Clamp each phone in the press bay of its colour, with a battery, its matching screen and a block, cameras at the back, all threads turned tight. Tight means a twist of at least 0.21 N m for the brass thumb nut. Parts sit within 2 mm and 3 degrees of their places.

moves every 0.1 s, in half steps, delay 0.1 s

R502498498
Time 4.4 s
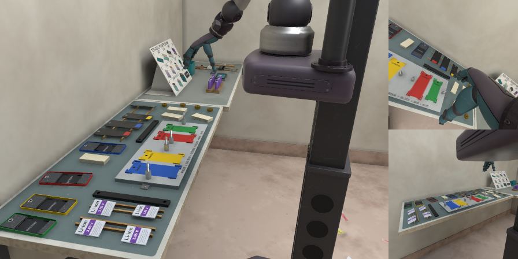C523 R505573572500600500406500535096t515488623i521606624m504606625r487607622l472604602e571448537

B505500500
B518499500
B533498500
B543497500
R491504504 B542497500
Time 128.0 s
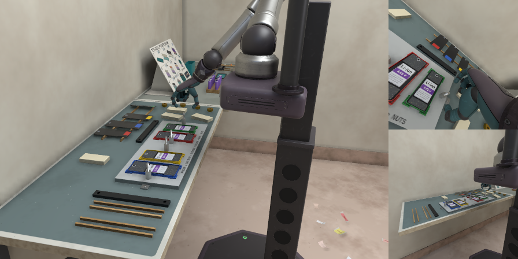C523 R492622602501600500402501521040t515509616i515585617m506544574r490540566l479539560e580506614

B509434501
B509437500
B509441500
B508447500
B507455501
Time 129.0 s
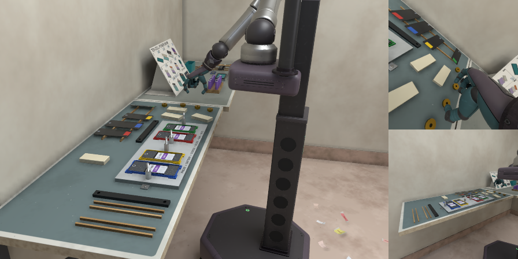C523 R503622650501600500402501521040t515509616i515585617m506544574r490540566l479539560e589506659

hold
hold
hold
hold
hold
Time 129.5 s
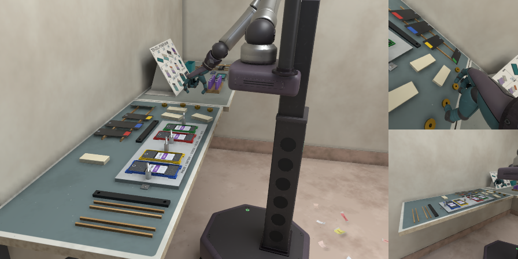C523 R503622650501600500402501521040t515509616i515585617m506544574r490540566l479539560e589506659

hold
R476498503500494500500t500503495i500497495
R451500508500486500500t500503500i500496500
R419500512500464500500t501510499i501490499m500500498r500500498l500500498
R401500516500442500500t500502500i500498500m500499500r501500500l501500500
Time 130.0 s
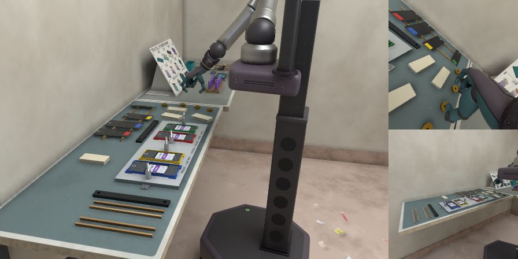C523 R497622651501600500401501514033t515513615i515579616m506544574r490540565l479539559e582504660

R393498518500422500500t500506498i500495497m500500498r500500499l500500499
R393496518500414500500t501508498i501492497m500500497r500500497l501500497
R395496517500410500500t501509498m500500497l501500497
R399496516500408500500t499493498i499508499m500500503r500500502l500500502
R401500514500408500500t499490499r500500502l500500503e365536491
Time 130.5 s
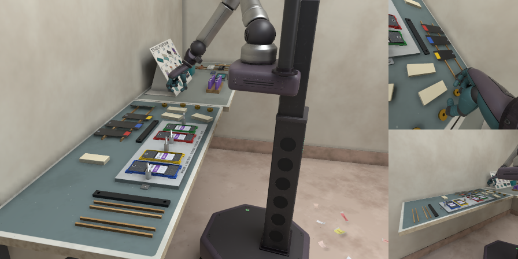C523 R476622655501600500409501459022t516521612i516572612m506543572r490540563l479539557e549499658

R403502514500408500500i499509500m500500503r500500502l500500502
R403506514500408500500r500500501l500500501
R403510516500408500500
R399520516502408500500t500499500
R398530519502412500500
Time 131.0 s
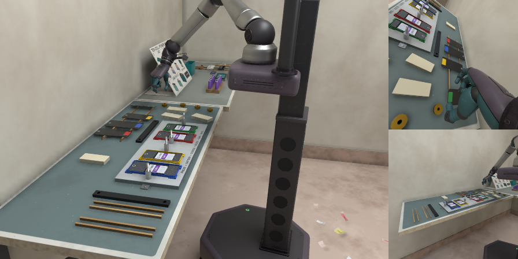C523 R456624658500600501450500413035t515512611i515581612m506543575r490540566l479539560e526513656

R405550515502432500500
R421566514500454500500
R449564508500476500500
R475550505
R492528502
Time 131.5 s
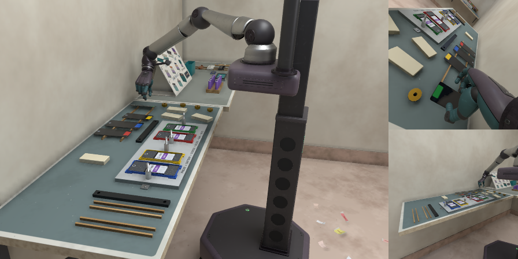C523 R441635660500600500481500402035t515512612i515581612m506543575r490540566l479539560e508537651

hold
hold
hold
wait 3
R502518498500498500500
R502536498
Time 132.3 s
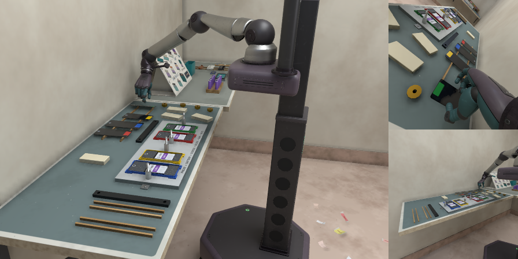C523 R441637660500600501481501402035t515512612i515581612m506543575r490540566l479539560e508539651

R502544498
R502538498
R502526498502500500500
hold
R502506500
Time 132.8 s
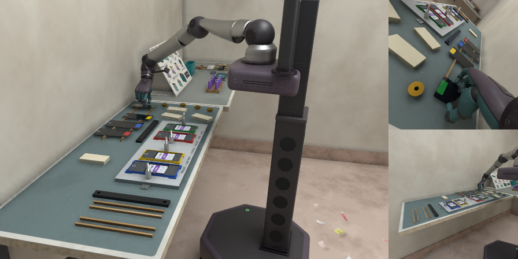C523 R441644660500600501482501402035t515512612i515581612m506543575r490540566l479539560e507545650

R502502500
hold
hold
Rt500502500i500498500
Rt500505499i500495499m500500498r500500499l500500499
Rm500500497r500500497l501500497
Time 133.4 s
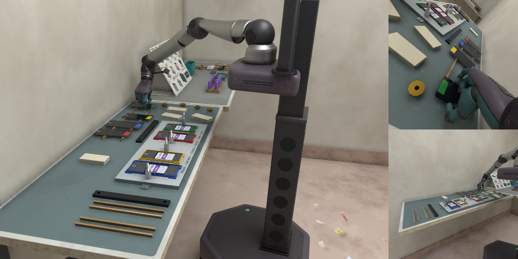C523 R441644660500600501482501402035t515513611i515581612m506543574r490540566l478539560e506545650

Ri501495499m500500497
Rt501504500m500500497r500500497l501500497
Rm500500497r500501498
Rm500500497r500501498l500501498
Rm500500497r500501498
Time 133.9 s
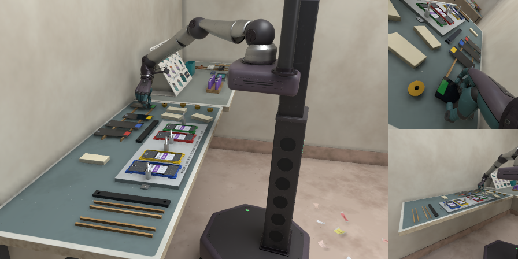C523 R441644660500600501482501402033t515514611i515580611m506544569r490540561l479539555e506545650

hold
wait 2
R502496498
R502494498
R502488498
R504470497t500505499r499501499l500501499
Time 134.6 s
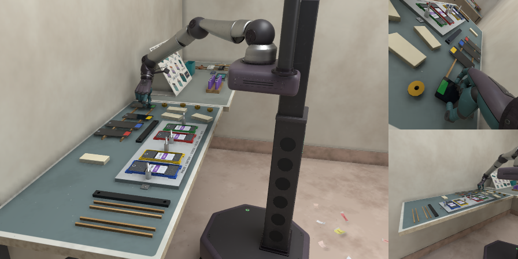C523 R441644660500600501482502402033t515514611i516579611m506544567r490541560l479540555e506545650

R507450493
R519426472t500506499i501494499m500501498r500501498l500501498
R536416446
R556420415m500501497r500501498l500500498
R571434390500502500500
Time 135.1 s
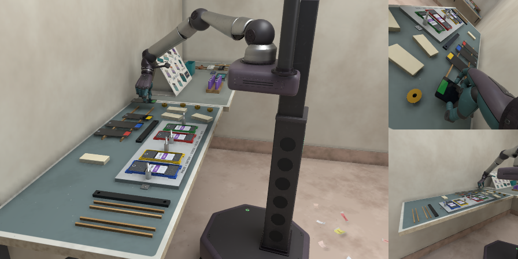C523 R444633656500600502482502402033t515514611i516580612m506544565r490542558l478541553e511527652

R583454375
R587470366
R590482361498502498500e538414484
R592490359m500500499r500501499l500501499e531428481
R592496361e525440483
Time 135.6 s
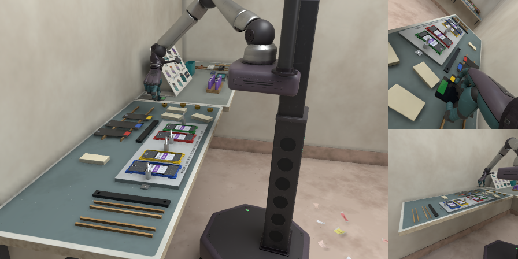C523 R459625632500600502481502402033t515514611i516580612m506545563r490543557l478541552e520507650

R592498361498502500500e521452483
R592498361e518460486
R592498361500502500500
R593500363
R589504366
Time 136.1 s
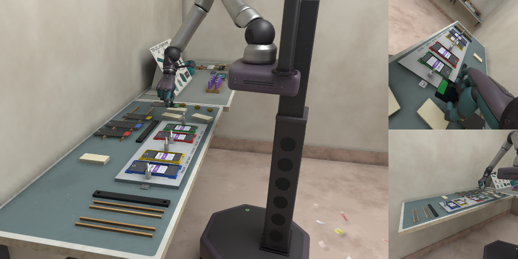C523 R477625604500600501479501402033t515514611i516580612m506545563r490543556l478542551e523498647

R583516375
R572532392
R552552422
R532566455
R516562480
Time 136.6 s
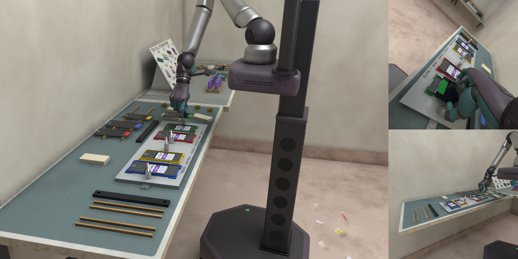C523 R491631583501600502479502402033t515514611i516580612m506545563r490543556l478542551e518505648

R507548493
R504526497
hold
hold
hold
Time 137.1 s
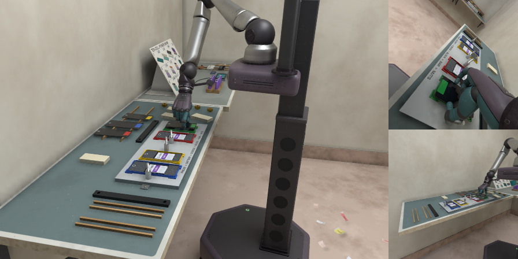C523 R492638581501600501479501402033t515514611i516580612m506545563r490543556l478542551e516512650

hold
hold
R502500500
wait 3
R500506498498504500500
R497510496
R495512497
R498510498500502502500
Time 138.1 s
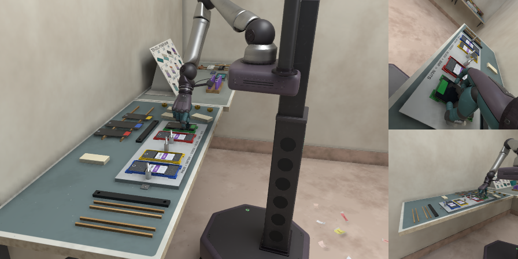C523 R492640581501600501478501403033t515514611i516580612m506545563r490543556l478542551e516514651

hold
hold
hold
hold
R502500500t500503499i500497499
Rt499500500i500499500
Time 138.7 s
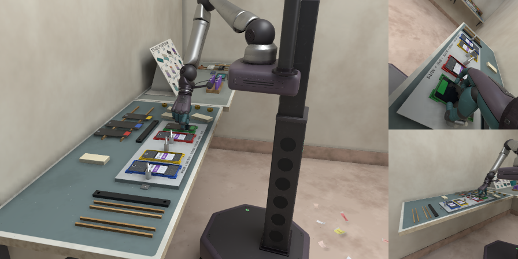C523 R491640581500600501477501403034t515514611i516580611m506545563r490543556l478542551e516515651

R502496500t500498504i500502504
R502494500
R502494500t500498503i500503504
R502492500i500503502
R502474500i500503501
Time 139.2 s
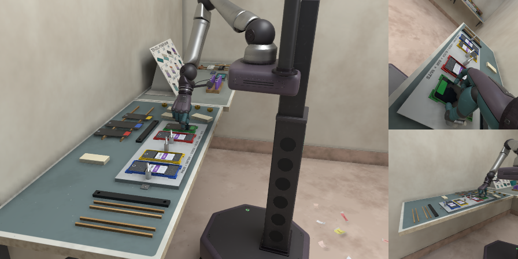C523 R491639581500600501477501403035t515512615i516580615m506545563r490543556l478542551e516514651

R502452498i500504501
R502424500t500499500m500499504r500499502l500499501
R502408500i499501500m500498507r500498506l501497503
R504416499t500498500m500498507r500499504l501498505
R504438499m500500506r500497504e527434472
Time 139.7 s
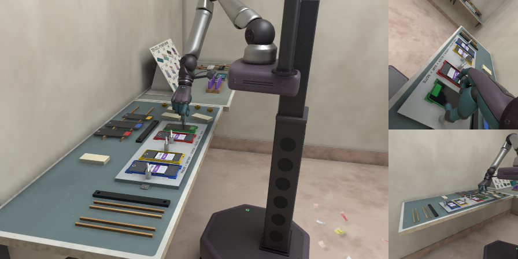C523 R491626581500600501477501403038t515511615i515584616m506543569r490542561l478539554e522500647

R502464500m500501505r500498504l500500502
Rr500499504l500500502
Rr500501503
Rl500500502
Rr500500501
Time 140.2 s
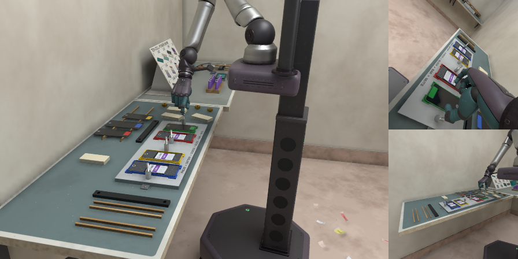C523 R491622581500600501477501403039t515510615i515584616m506544574r490540566l478540558e523495645

Rl501500502
R498500500t500499502i500501502
R479498506
R453498511i500501501
R415498521
R381500528
R356500535
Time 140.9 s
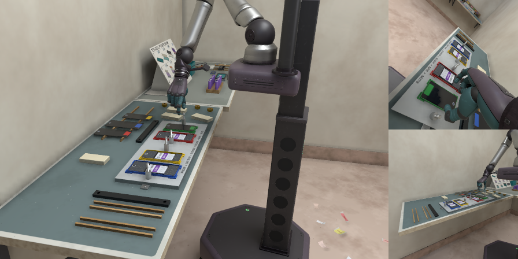C523 R483622583500600501477501403041t515509617i515585618m506544574r490540566l479540559e519496642

R342500538
R337502541
R337506539e425550464
R337516541e421566465
R342530538e420582465
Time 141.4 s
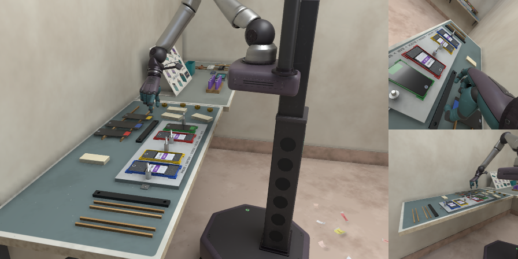C523 R452623591500600501477501403041t515509617i515585618m506544574r490540566l479540559e505504636

R368548533e427594472
R401562524e439596480
R440560516500500502500e458576486
R471548508
R491528504
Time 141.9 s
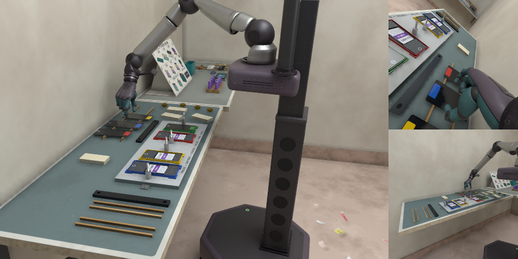C523 R429633596500600501477501403041t515509617i515585618m506544574r490540566l479540559e494520631

hold
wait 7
R502498502
hold
hold
R502518500500498498500
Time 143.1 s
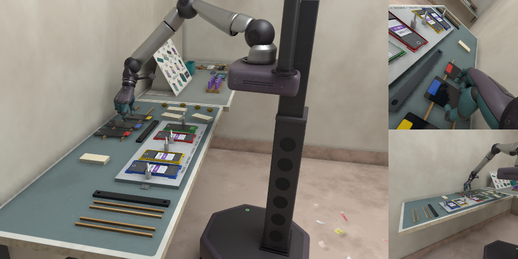C523 R429635596500600501477501403041t515509617i515585618m506544574r490540566l479540559e494521631

R502536498
R502546498
R502540500500498500500
R502528500
R502516500
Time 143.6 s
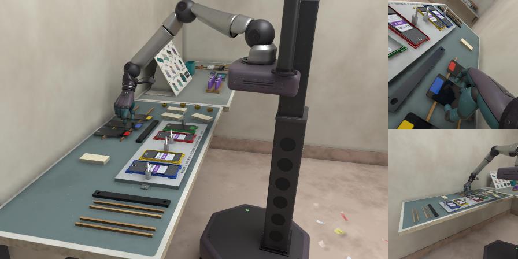C523 R429642596501600501479501402041t515509617i515585618m506544574r490540566l479540559e492527631

R502508500
hold
hold
Rt499503496i500496493
Rt500505492i500495493
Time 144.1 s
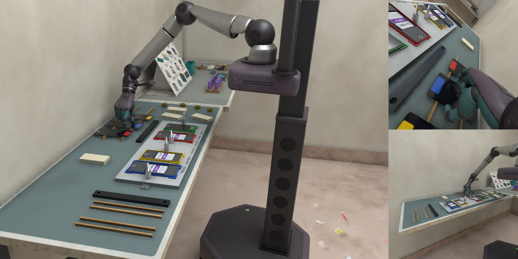C523 R429642596500600500479500402041t515509617i515584616m506544574r490540566l479540559e492528631

Rt500506493i500499500
Rt500504497i500496501
Rt499503502i501490499r500500499
Rt499505502i502486497m500500497r500500497l500500497
Rt499507501i502486497
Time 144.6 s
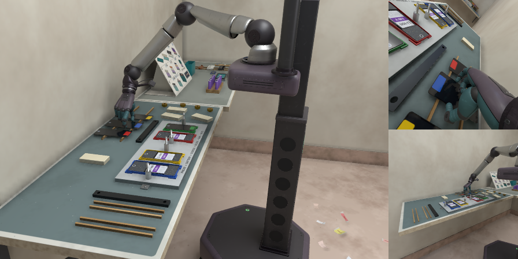C523 R429643596501600500479501402039t516510612i514586613m506544574r490540566l479540559e492528631

Rt499509500i502488498m500500497r500500497
Rm500500497r500500497l501501498
Rt499510499m500500497r500500497l501501498
hold
Rm500500497r500500497l500500498
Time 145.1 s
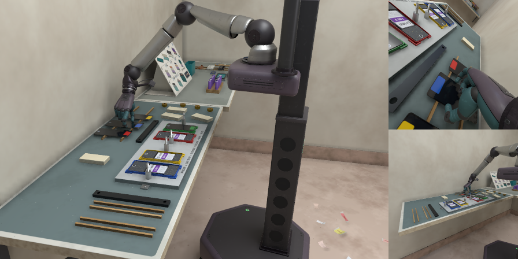C523 R429643596501600501479501402040t516510614i515585613m506544568r490540560l479541555e492528631

hold
Rm500500497r500501497l500500498
R502498502
R502496502m500501497l500501498
R502492502r499501499
R502486500
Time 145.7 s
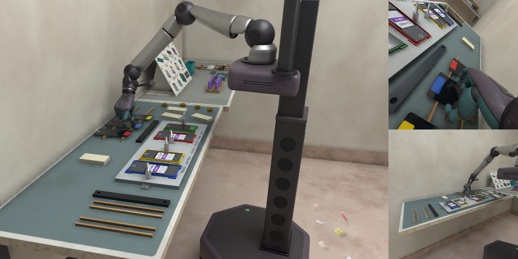C523 R429643596501600501479501402040t515510614i515585613m506544564r491541557l479541552e492528631

R504468497
R506448491r500502499
R517428464
R529418433
R545424399
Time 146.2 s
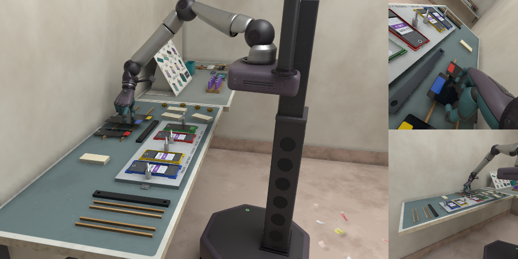C523 R430635593501600501479501402040t515509614i515584613m506545563r490543556l478542551e494519630

R556440374
R563460359
R566474352
R567486350
R567492348
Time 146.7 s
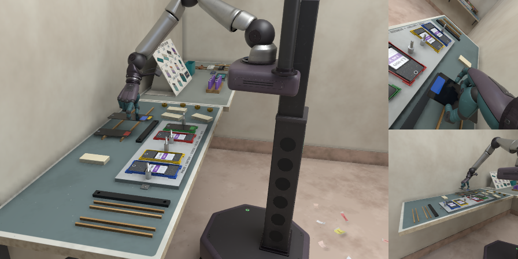C523 R440625568501600501479501402040t515509614i515584613m506545563r490543556l478542551e494507622

R569496347
R567496348
R569498347
R567498348
R569498349
